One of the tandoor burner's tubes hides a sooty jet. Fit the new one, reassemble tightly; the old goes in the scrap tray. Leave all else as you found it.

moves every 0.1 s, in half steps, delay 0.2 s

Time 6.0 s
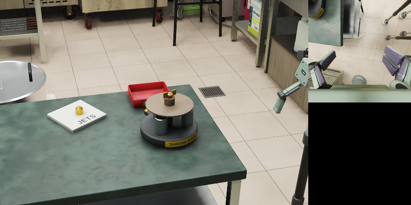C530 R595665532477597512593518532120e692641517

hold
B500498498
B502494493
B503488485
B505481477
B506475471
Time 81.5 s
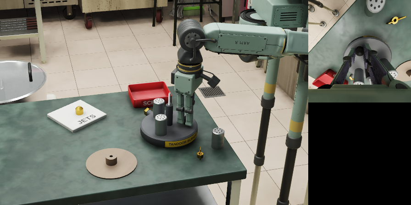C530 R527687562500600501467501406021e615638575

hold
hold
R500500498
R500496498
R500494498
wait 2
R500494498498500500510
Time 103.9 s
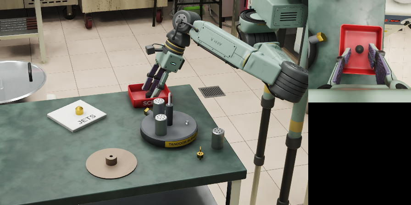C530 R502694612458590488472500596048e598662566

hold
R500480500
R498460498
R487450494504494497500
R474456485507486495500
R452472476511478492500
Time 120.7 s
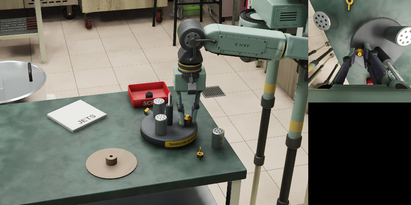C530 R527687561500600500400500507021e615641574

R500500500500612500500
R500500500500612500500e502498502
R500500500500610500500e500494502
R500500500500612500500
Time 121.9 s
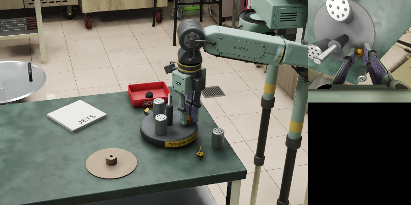C530 R527687562500600500579500562021e614646572

R500500498500612500500e498498500
R500500498500610500500e500500500
R500500498500610500500e500494502
R500500498500612500500
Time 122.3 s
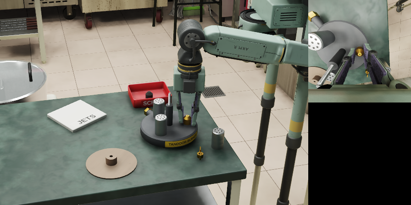C530 R527687562500600500599500486021e614646572

R500500498500610500500
R500500498500610500500e495528491
R500500498500604500500e497512496
R500500498500568500500
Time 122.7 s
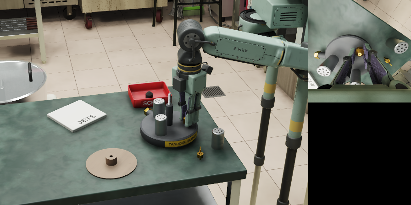C530 R527687562501600500558500419021e614648572

hold
hold
hold
R500500498500500502510
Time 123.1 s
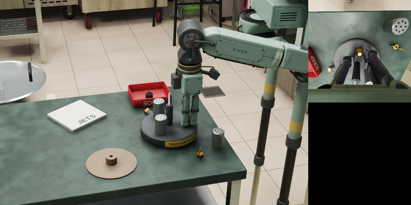C530 R527687562501600500522500402021e613650571

R500500498500500502508
R500500498500498500500
hold
hold
hold
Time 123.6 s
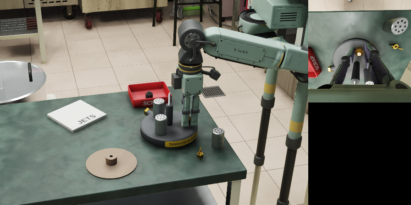C530 R527687561500600500522500402029e614650571

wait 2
R500500500500456500500e505478507
R500500500500412500500
R500498500500390500500
R500500500500390500500
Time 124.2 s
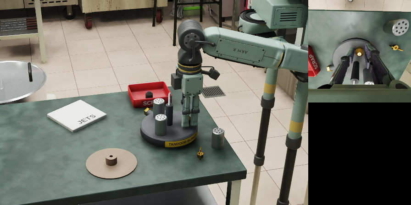C530 R527687561500600500533500406029e614649571

R500500500500388500500
R500500500500390500500
R500498500500390500500e503478510
R500498500500386500500e503488506
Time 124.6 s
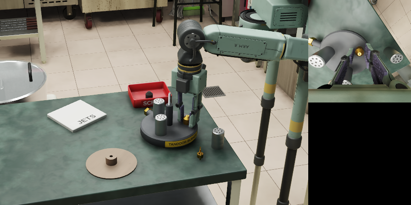C530 R527687561500600500591500458029e615641574

R500500500500388500500e502502500
R500500500500390500500e502502500
R500500500500388500500e502496502
R500500500500390500500e502502500
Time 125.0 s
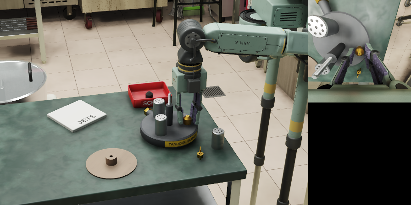C530 R527687561500600500594500535029e615638575

R500500500500388500500e500502500
R500500500500388500500e500506498
R500500500500388500500
R500500500500390500500e500502498
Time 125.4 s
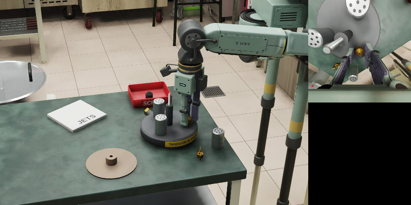C530 R527687561500600500539500592029e616639575

R500500500500390500500e500500500
R500502500500392500500e499510496
R500500500500390500500e498498500
R500500500500388500500e498498500
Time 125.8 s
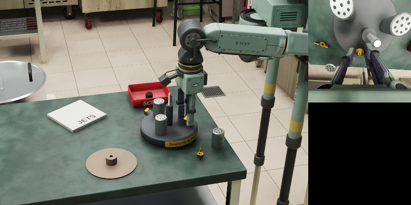C530 R527687561500600500460500592029e616639575

R500500500500388500500e498498500
R500500500500390500500e498496502
R500498500500388500500e498500500
R500500500500396500500
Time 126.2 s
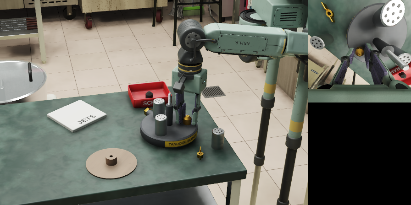C530 R527687561500600500407500536029e616639575

R500500500500432500500
R500500500500474500500
hold
hold
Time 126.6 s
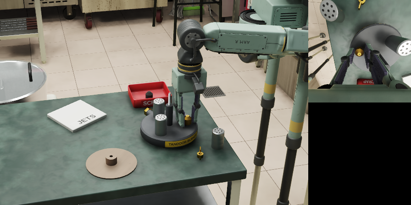C530 R527687561500600500405500469029e616637576

R500500500500502500471
hold
hold
R500500498500500500500
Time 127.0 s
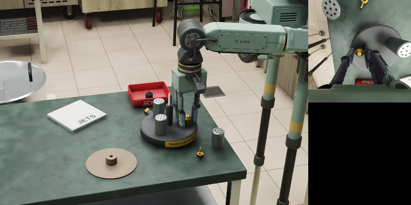C530 R527687561500600500406500467027e616636577

R500500498
hold
hold
hold
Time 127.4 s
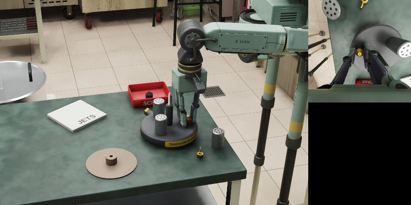C530 R527687562500600500405500467021e616636576

R500500498500544500500
R500500498500588500500
R500500498500608500500
R500500498500614500500
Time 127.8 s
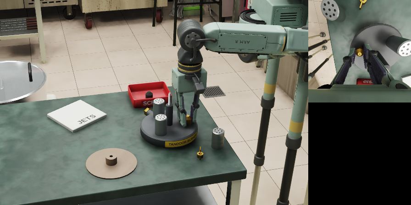C530 R527687562500600500401500487021e615639575

R500500498500612500500
R500500498500614500500e499516494
R500500498500614500500
R500500500500612500500e499510496
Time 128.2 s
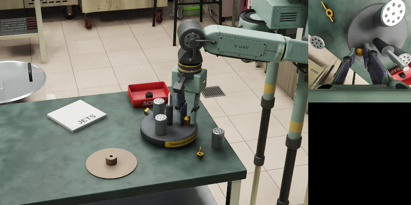C530 R527687561500600500415500553021e615645573

R500500500500614500500e502496502
R500500500500612500500
R500500500500612500500e500494502
R500500500500610500500e504498501
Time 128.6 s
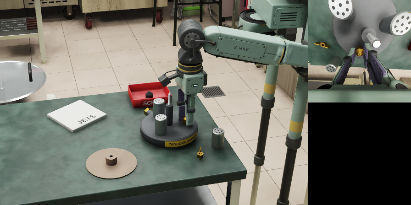C530 R527687561500600500481500598021e615646572

R500500500500610500500e500504498
R500500500500610500500e500500500
R500500500500612500500
R500500500500612500500e498492502
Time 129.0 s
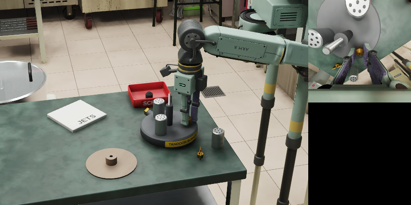C530 R527687561500600500557500582021e615646572

R500500500500612500500e500496502
R500500500500610500500e498504498
R500500500500612500500e500500500
R500500500500612500500
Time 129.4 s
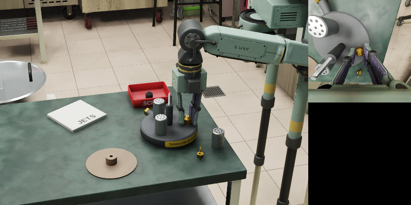C530 R527687561500600500599500516021e615646573

R500500500500610500500e500494502
R500500500500610500500e500494502
R500500500500612500500
R502500498500604500500
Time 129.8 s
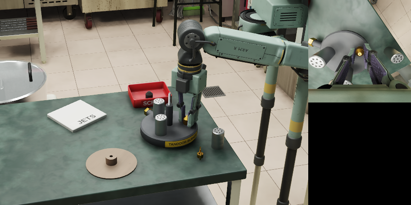C530 R527687562500600500580500440021e614647572

R502500498500566500500
R500500498500526500500
hold
hold
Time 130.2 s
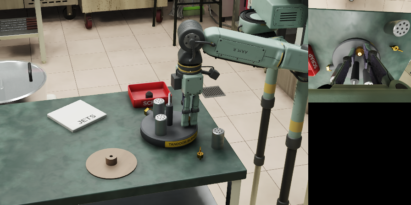C530 R527687562500600500524500403021e614650571

R500500498500498500510
R500500498500498500508
hold
R500500502500500500500
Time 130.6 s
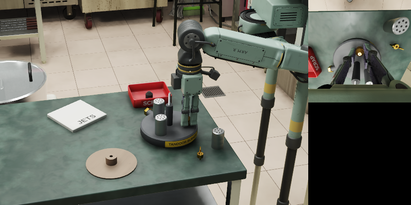C530 R527687561500600500522500402022e614650571

hold
hold
hold
R500500500500456500500
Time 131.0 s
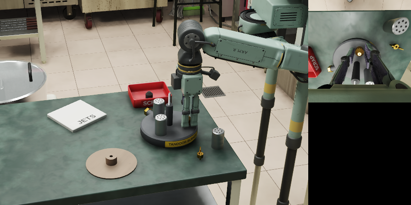C530 R527687561500600500522500403029e614650571

R500500500500410500500e508470511
R500500500500390500500
R500500500500390500500
R500498498500390500500
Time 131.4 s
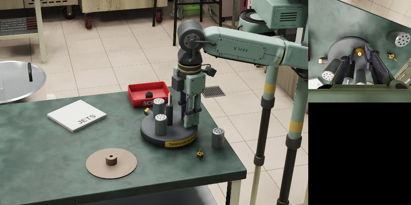C530 R527687561500600500560500420029e614647572

R500500500500388500500
R500500500500388500500e503476510
R500500500500390500500e503490504
R500500500500390500500e503492504
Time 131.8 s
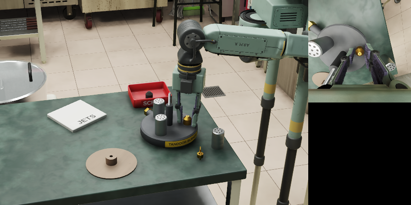C530 R527687561500600500599500488029e615640575

R500500500500388500500e504500501
R500500500500388500500e502500502
R500500500500390500500e502508498
R500500500500388500500
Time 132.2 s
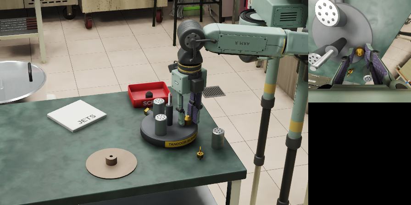C530 R527687562500600500578500562029e615638575

R500500500500388500500e502500500
R500498500500388500500e502500500
R500500500500388500500e500504498
R500500498500388500500e500496502
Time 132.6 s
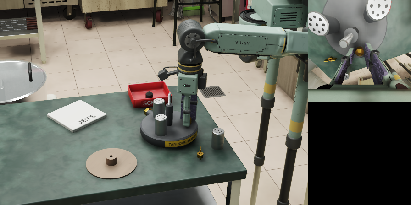C530 R527687562500600500510500600029e616638576

R500500500500390500500e500504498
R502500500500390500500e500504498
R500500500500388500500e500506498
R500500500500388500500e500500500
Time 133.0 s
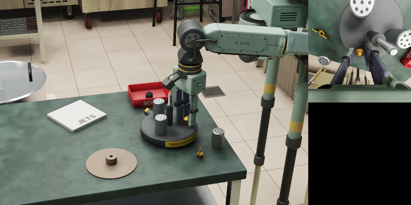C530 R527687561500600500435500576029e616638576

R500500500500388500500e498494502
R500500500500388500500e496500499
R500500500500396500500
R500500500500434500500
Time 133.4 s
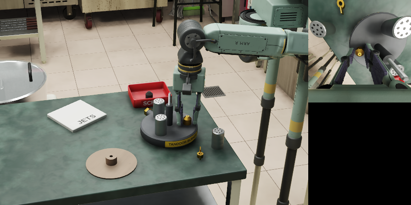C530 R527687561500600500400500505029e616638576

R500500500500474500500
R500500500
R500500500
R500500500500500500491
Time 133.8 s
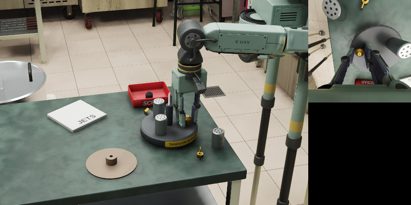C530 R527687561500600500406500466029e616637576

hold
R500500500
hold
hold
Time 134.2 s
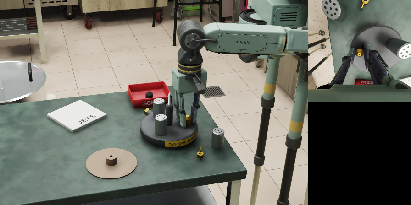C530 R527687561500600500406500466022e616637576

hold
R498500500500544500500
R498500500500586500500
R500500500500604500500
R500500500500606500500e494542483
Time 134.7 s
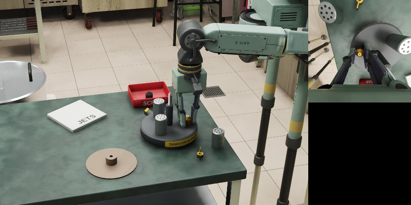C530 R527687561500600500401500486022e615638576

R500500500500608500500
R500500500500604502500e499518494
R500500500500606502500e500500500
R500500500500606500500
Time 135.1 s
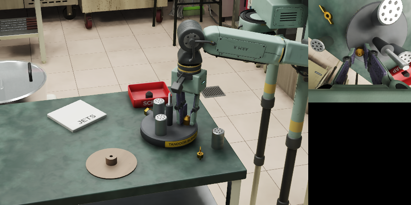C530 R527687561500600499419501558022e614646572

R500500500500604500500e498498500
R500500500500606500500e502498502
R500500500500606500500e503492504
R500500500500606500500e500496502
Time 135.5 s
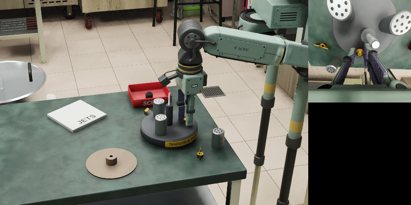C530 R527687561500600500482500598022e615646572

R502500500500606500500
R502500500500606500500e500498500
R500500500500606500500e500498500
R500500500500606500500e498502498
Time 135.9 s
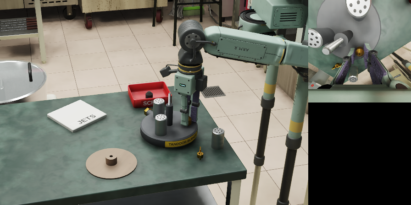C530 R527688561499600500556500583022e615647572

R500500500500606500500e496496501
R500500500500604500500
R500500498500606500500e498498500
R500500498500608500500e500494502
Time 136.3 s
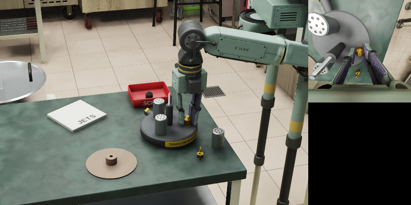C530 R527688562499600500598500522022e615646572

R500500500498608500500
R500500500498604500500e500496502
R500500500500594500500e500494502
R500500498500580500500
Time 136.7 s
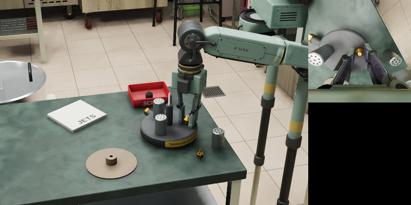C530 R527688562500600500580500440022e615646572

R500500498500566500500
R500500498500548500500
R502500500500526500497
hold
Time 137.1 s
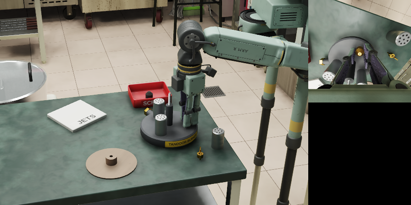C530 R527688562500600501545500411022e614648572

hold
hold
hold
R500500498500500500490
R500500498500500500490
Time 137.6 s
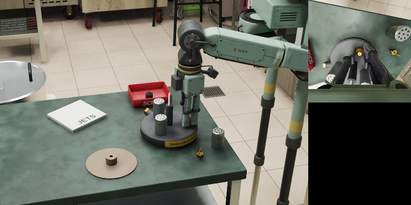C530 R527688562500600501538501408022e614649571

R502500500498498500490
hold
R502502500
R502504498500498498500
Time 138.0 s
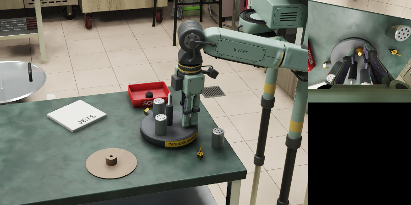C530 R527688562500600500538500407021e614649571

R500508498500504498500
R502508498500516498500
R502510498500520500500
hold
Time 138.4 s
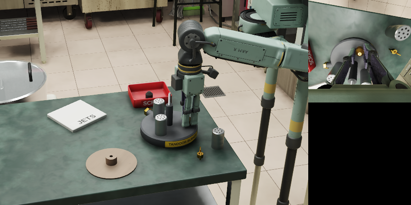C530 R527688562500600500535500406021e614649571

hold
hold
R500504498500500498510
R500500498500500498508
hold
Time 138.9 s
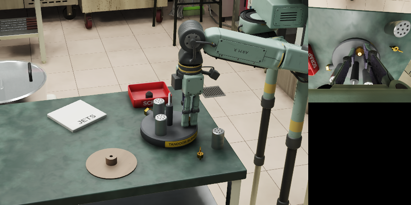C530 R527688562499600500528500404021e614650571

hold
R500498502
hold
hold
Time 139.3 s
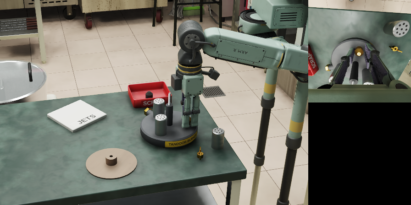C530 R527688561500600500528500404029e614650571

hold
R500500500500454500500
R500500500500410500500e508468511
R500500500500390500500
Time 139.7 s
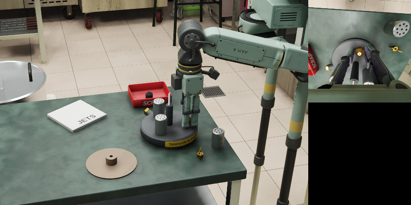C530 R527687561500600500530500405029e614650571

R500500500500398500500
R500500500500432500500
R500500500
R500500500500496500500
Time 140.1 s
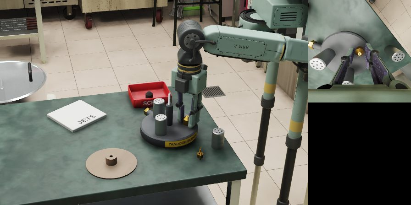C530 R527688561500600500586500449029e615643573

hold
hold
R500500500500500500491
hold
hold
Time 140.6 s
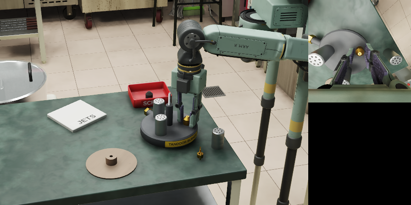C530 R527687561500600500589500454029e615642574

hold
hold
hold
R502500500500524500500
R502500500500548500500
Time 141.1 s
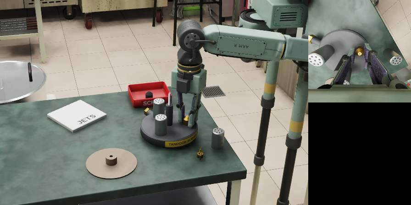C530 R527687561500600500589500454022e615642574

R502500500500558500500
R502500500500554500497
R500502500500534500500
hold
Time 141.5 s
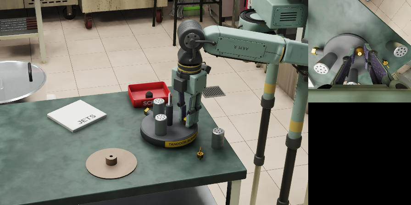C530 R527687562500600500570500428022e615645573

R500500498
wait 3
R500500498500500500490
R500500498500500500490
R500500498500500500490
